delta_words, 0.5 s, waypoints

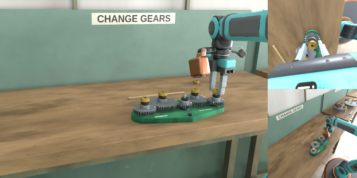R 312 328 1047, 0 100 0, 43 0 -90, 40. Base. Camera 408, 1 30 95, 100 -2 0

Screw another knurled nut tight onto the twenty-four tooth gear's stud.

R down 1 ccw 60 B500500500
